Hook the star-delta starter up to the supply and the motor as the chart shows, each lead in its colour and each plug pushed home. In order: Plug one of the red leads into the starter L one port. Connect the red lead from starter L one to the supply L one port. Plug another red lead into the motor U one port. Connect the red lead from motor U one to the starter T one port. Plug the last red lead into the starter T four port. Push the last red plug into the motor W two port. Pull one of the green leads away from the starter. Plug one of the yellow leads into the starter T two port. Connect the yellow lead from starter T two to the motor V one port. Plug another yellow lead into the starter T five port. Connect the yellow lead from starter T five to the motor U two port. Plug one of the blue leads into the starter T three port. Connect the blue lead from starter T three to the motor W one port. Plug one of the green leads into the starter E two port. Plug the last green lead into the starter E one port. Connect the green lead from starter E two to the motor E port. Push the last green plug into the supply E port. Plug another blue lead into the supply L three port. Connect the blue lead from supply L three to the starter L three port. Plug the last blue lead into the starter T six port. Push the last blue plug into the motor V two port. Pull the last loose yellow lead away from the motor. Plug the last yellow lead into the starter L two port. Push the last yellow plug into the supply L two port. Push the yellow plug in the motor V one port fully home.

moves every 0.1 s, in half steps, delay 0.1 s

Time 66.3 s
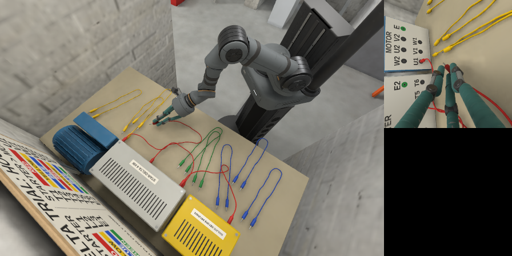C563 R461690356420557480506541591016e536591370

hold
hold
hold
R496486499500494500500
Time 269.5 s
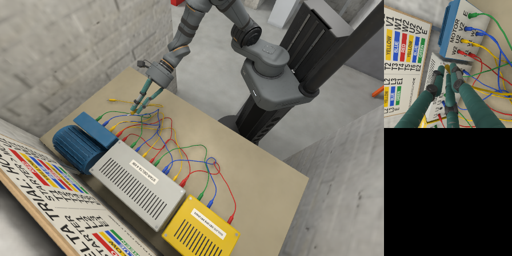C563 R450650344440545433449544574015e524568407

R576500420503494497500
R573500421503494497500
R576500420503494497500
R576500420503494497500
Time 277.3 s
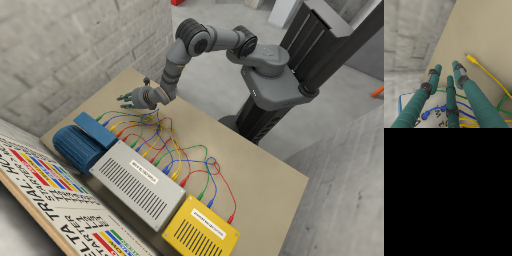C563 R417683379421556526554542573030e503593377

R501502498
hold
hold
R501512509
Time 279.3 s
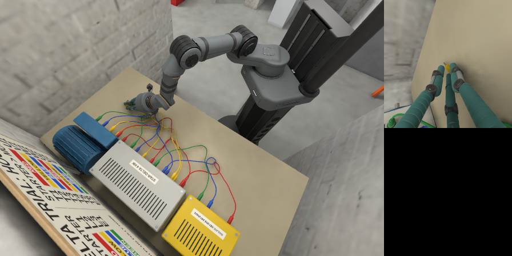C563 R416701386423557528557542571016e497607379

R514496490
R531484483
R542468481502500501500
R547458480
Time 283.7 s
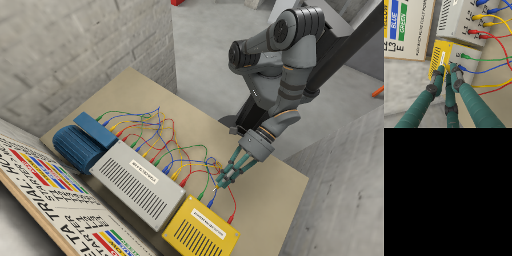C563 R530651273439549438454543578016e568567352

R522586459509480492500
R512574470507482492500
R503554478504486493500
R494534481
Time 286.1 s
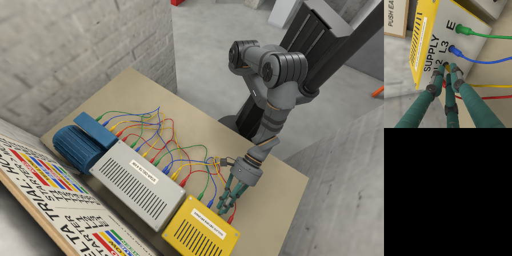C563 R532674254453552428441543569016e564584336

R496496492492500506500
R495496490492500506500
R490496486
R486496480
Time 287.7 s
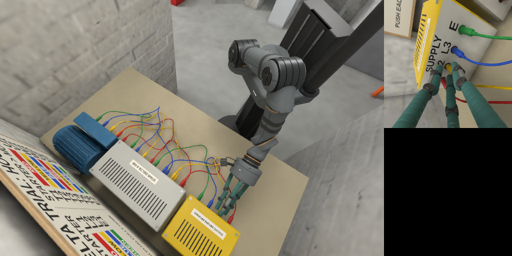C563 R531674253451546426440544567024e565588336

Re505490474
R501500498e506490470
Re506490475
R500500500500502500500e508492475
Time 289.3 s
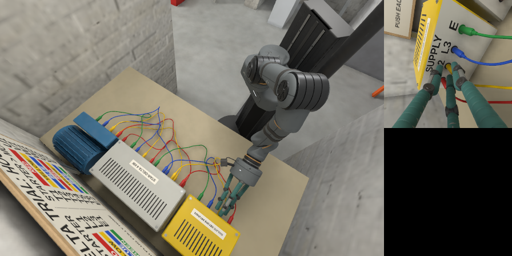C563 R531674253451546426440544567024e569582317

Re505498487
R500500500
hold
hold
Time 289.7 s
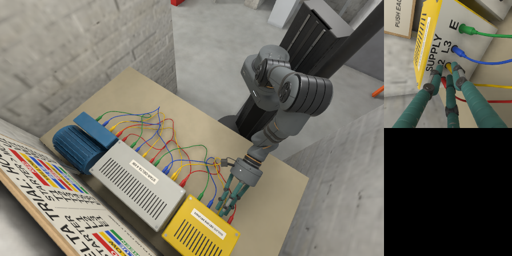C563 R532674253451546426440544567024e570581314

hold
hold
hold
Re510500501
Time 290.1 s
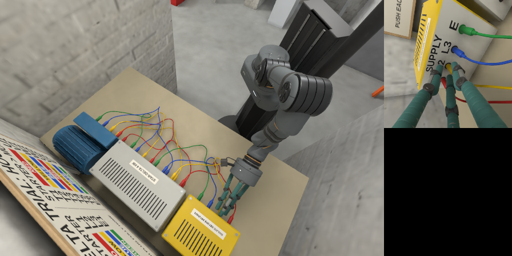C563 R532674253451546426440543567024e570581314

hold
Re516504514
Re518502521
hold
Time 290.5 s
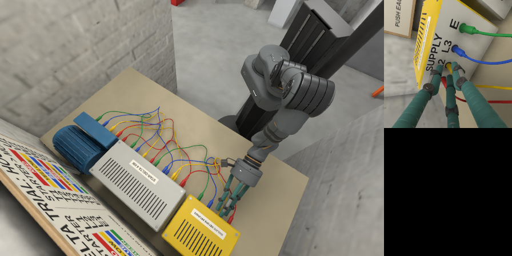C563 R532674253451546426439543567024e572582316

R500492506498500499506e513498519
R506480513
R516470522504500501500
R514468528508498503500
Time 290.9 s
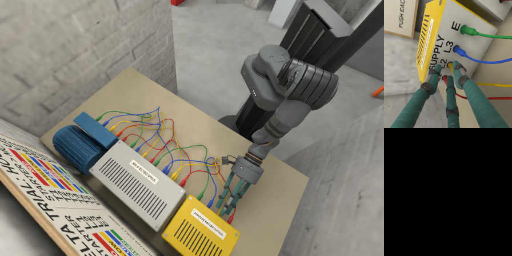C563 R533670256451546426439543567030e576578320

R509470529513492506500
R507476530520486511500
R504480531525482513500
R504482533527482513500e515456549
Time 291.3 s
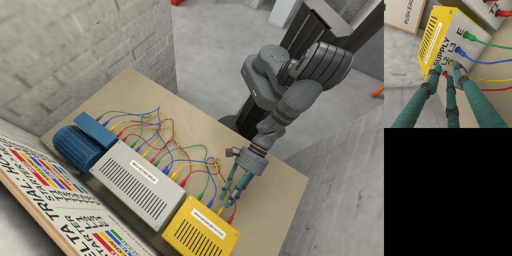C563 R535664262455553428430529565030e577568329

R499484534528482512500e517464550
R495488532527482513500e511472542
R488492530527482513500e507476536
R481496530528482512500e504480533
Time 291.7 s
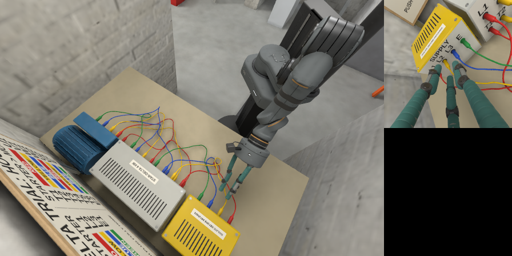C563 R534661270458562434420508559030e580562338

R478496528528482512500e503486528
R476500526527482513500e512498521
R474502527527482513500e519508519
R473502531527484513500e516508516
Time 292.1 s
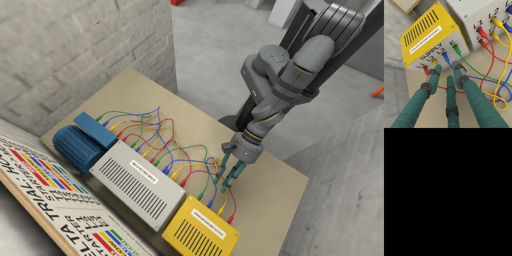C563 R530661275460570441413491548030e581560343

R470500532527484513500e508500513
R469500530527482513500e497498508
R469500530527482513500
R471500528527482513500
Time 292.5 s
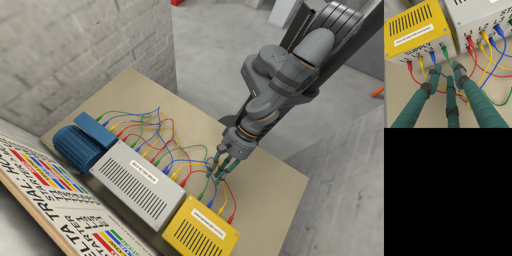C563 R523661282460577451409473532030e582561345

R472500526525484513500
R475502525523484512500
R478500520520486511500
R484500516515490507500
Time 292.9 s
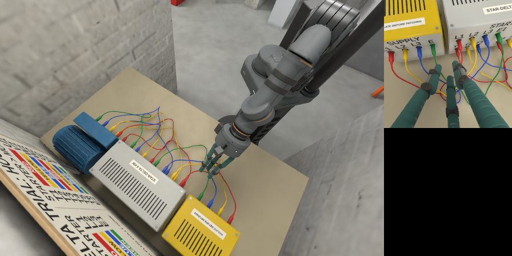C563 R517662287458582461409460514030e579559345

R490500509509496505500
hold
R502500501500500500500
hold
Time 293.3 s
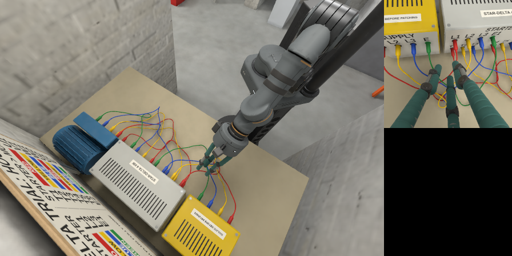C563 R516661289456582464410457509030e578559345

hold
R486500510
R470500521499502502500
R450500534499504504500
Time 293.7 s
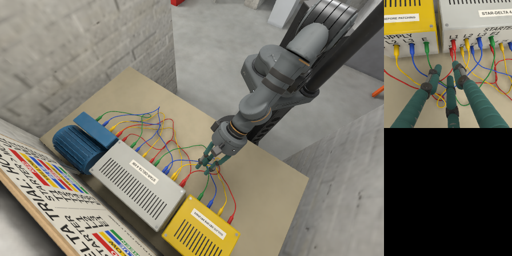C563 R514661291456582464411456509030e577559346

R438500545497506503500
R429498552497506503500
R419498557496506505500e463508521
R416500560496508505500e463514521
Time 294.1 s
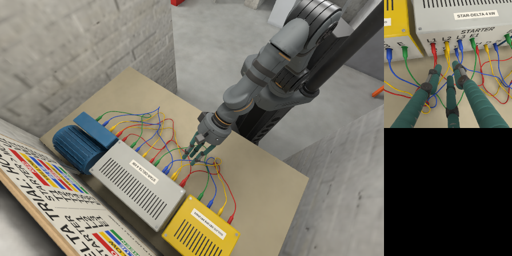C563 R497661302452580464413454515030e568560350

R421500560498508506500e461514521
R416498560498508506500e461516523
R416498560496506505500e456520525
R417500563496506505500e457520528
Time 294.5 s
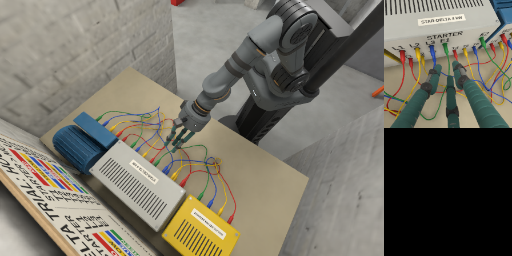C563 R481662314448578465415452520030e561562354

R416498560498508506500
R417498558498508506500
R417498558496508505500
R418498561496508505500
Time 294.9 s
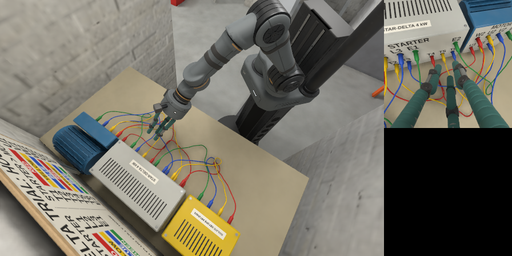C563 R460662329443575467418449526030e546567361

R418498561496506507500
R419498559496506507500
R419498559498508506500
R424498555498508506500
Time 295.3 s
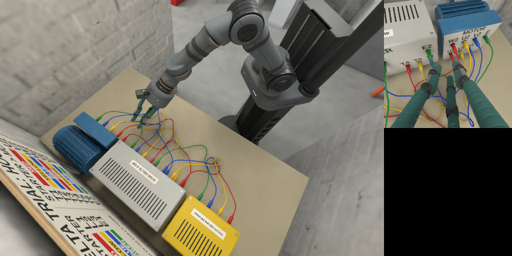C563 R445661341439572468421447531030e537570366

R433498547496506505500
R450498536
R464498526499502504500
R481498513
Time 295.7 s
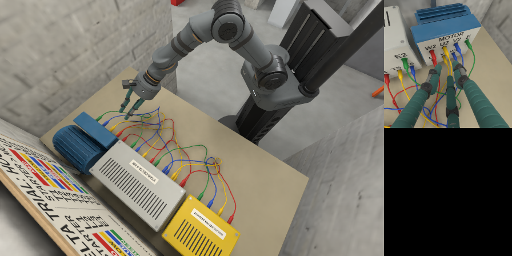C563 R430661351436570469424445534030e525574373

R494498504499502502500
hold
hold
R500502500495502496477
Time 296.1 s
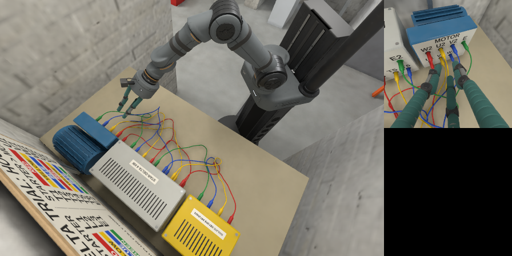C563 R430661351435570469424445535030e525575373

R498504499490504492500
R497504503485508489500
R497506503479508487500
R494508504474510483500
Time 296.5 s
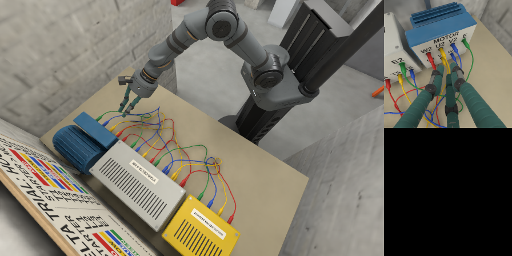C563 R429662352439571465422455544010e521574376

R494510504472512482500
R494508504472512482500
R495506502470510481500
R495506502470510481500
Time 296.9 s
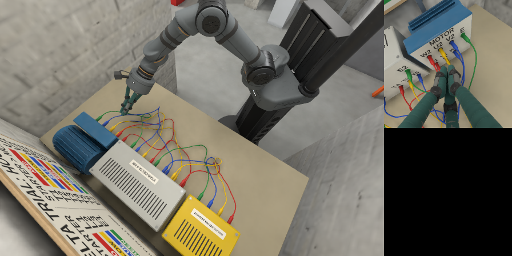C563 R428664352446571455422478559004e514575382

R494508504472510482500
R495508502472510482500
R495506502472512482500
R494508504472512482500
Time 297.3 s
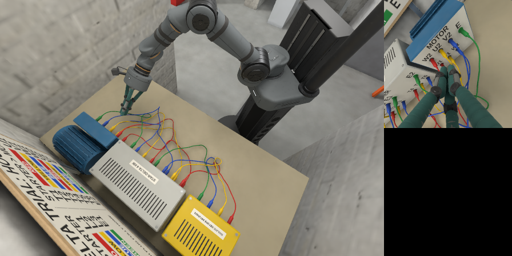C563 R427666353451568445426502567004e508579389

R492506504470512481500
R492508504470510481500
R494506504472510482500
R494506504472512482500
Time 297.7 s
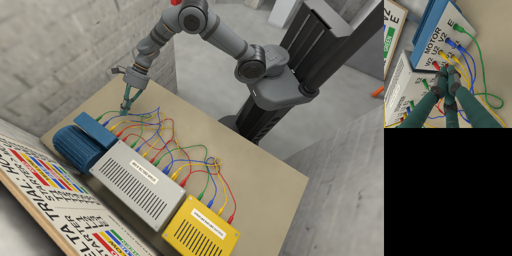C563 R425667354455562436433524570004e504582394

R495506502472512482500
R495508502470512481500
R495508502472510482500
R495508502472510482500
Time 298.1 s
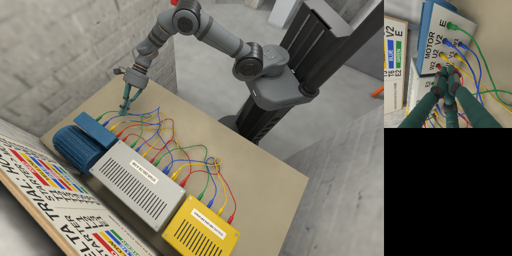C563 R424669354458553426446551567004e498589401

R496506501474510483500
R495508502479510487500
R495512502484506490500
R494526500491502495500
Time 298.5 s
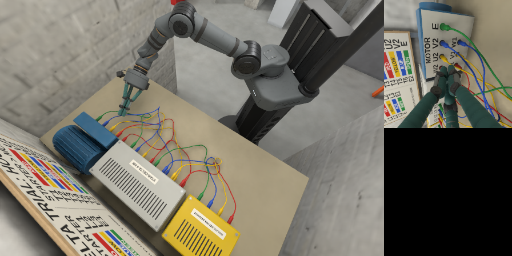C563 R423670355458546422456565562004e495594404

R492538499
R492542497
R495542496
R495540496
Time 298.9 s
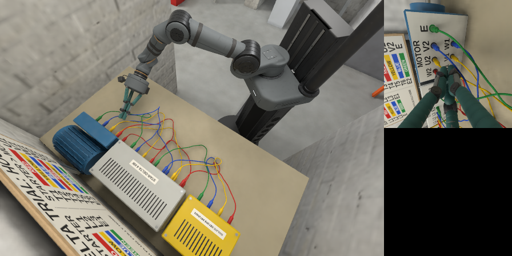C563 R422679354459544420457568560004e491601405

R495534496
R497522497
hold
hold
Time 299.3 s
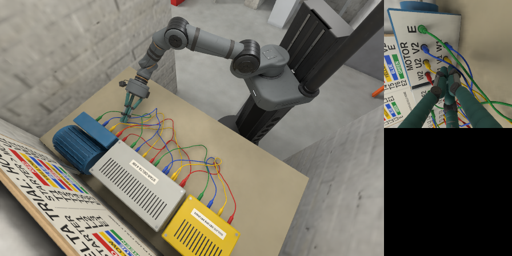C563 R421685354458544421457568560004e490607405

hold
hold
R495508490500502500520
R491514478
R488516468
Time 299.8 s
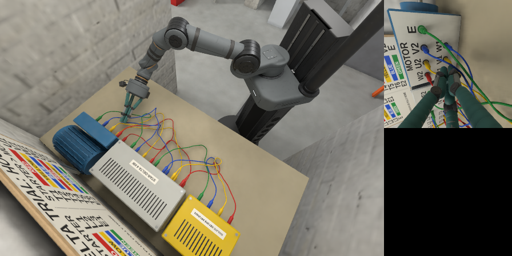C563 R420685353458544421458567560004e489608404

R485514470
R484512473
R483510475
R485508476
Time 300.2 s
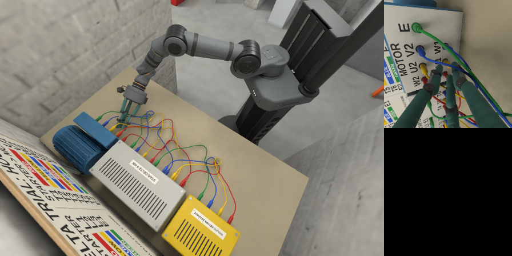C563 R417688346458544421458568560024e488613399

R487508477
R487506481
R490506486
R492502493
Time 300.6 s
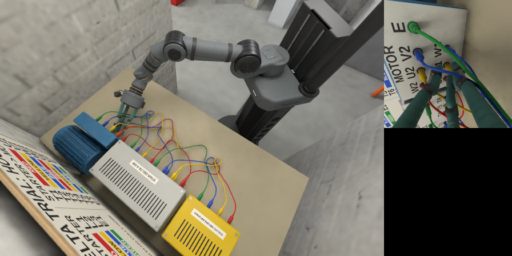C563 R414690341458544421458568560024e487616397

hold
hold
R500502500500500500476
hold
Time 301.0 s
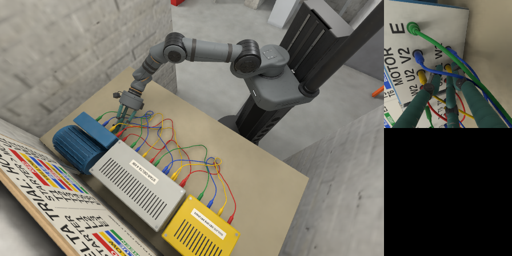C563 R413690340458544421458568560024e487617396

R500500500
hold
hold
hold
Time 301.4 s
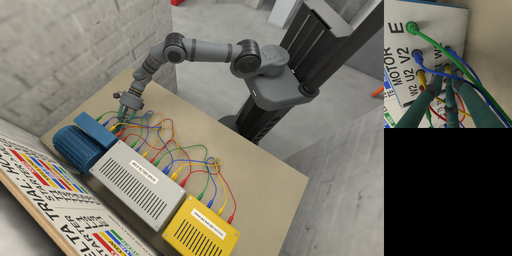C563 R414691340458544421458568560016e487617396

hold
hold
hold
hold
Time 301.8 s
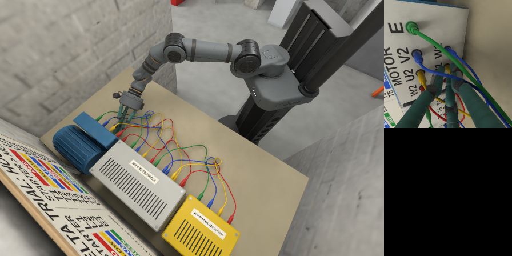C563 R414691340458544421458567560015e487617396

hold
R497500490
R496500482
R494500481500500500500
R497500484
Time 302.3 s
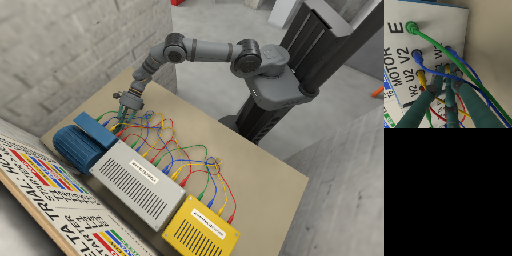C563 R413691340458545421458567561015e487617396

R498500495
R501500503
R502500505
hold
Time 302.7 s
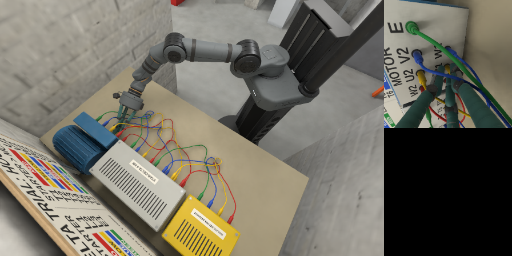C563 R413691340458545421458567561015e487616396

hold
R503500503500500500514
R503500503500500500509
hold
hold
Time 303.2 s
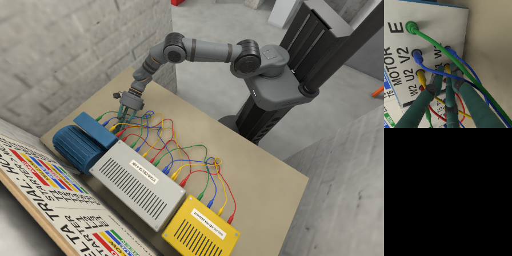C563 R414691340458544421458567561020e487616396

R504500506
R512494515
R518488527
R526484536
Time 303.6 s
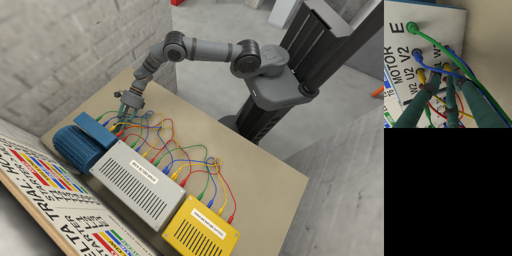C563 R415690342458545421458567561024e487615397

R528480541
R528474541
R529464539
R533452534
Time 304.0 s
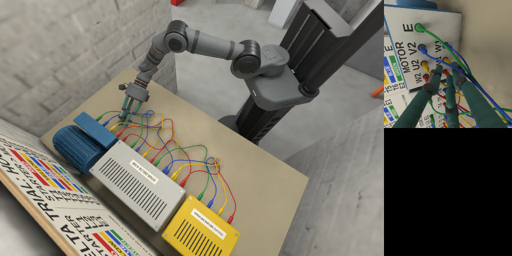C563 R421685352457545421458567561024e490605404

R535442529
R532432524
R527424513500498500506
R521420501502496501500e539438490
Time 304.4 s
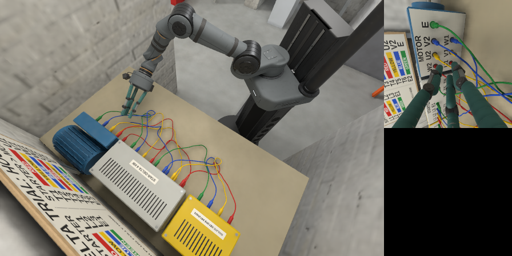C563 R428671358457545422458567561024e497590407

R511436493511494506500
R505470491521490513500
R500492494526486517500
R497500497528486518500
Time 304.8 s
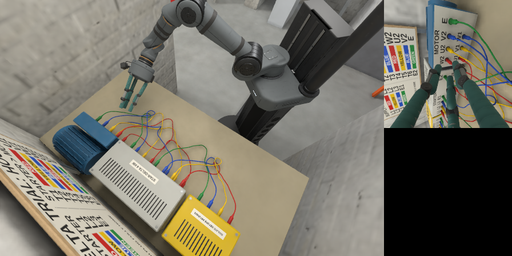C563 R431660358457549424452559565030e502583403

R499498496527488520500
R502498494529488520500
R502500494530488519500
R499502496528490518500
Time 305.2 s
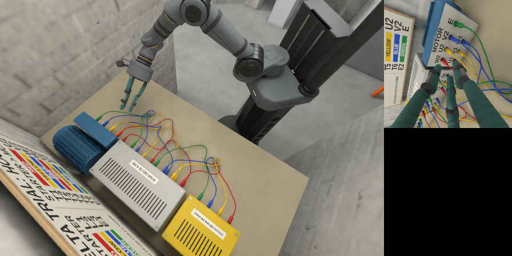C563 R431660357456559432437533570030e507578397

R498502493528488518500
R500500494530488519500
R500500494529488520500
R501502492529488520500
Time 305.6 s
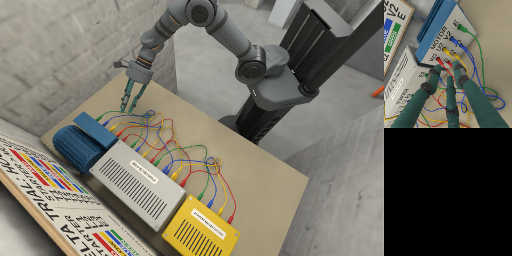C563 R431661355453566442428508568030e512574391

R498502493530490519500
R498502493530490519500
R500502494528488518500
R500500494528488518500
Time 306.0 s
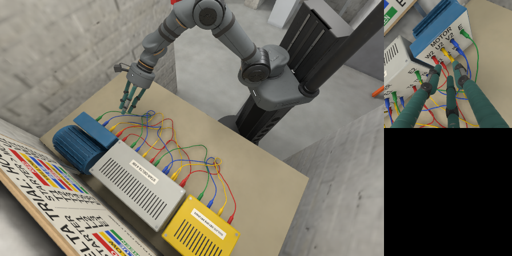C563 R430661354447570452422483561030e516573384

R498500493530490519500
R499502491530490519500
R501502492528488518500
R499500496526490517500
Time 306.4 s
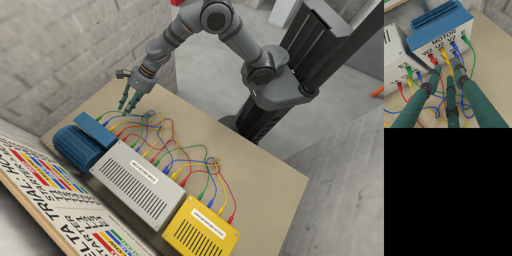C563 R430661352442571461422463549030e520572379

R499500497522492516500
R499500496517494512500
R499500496511496506500
hold
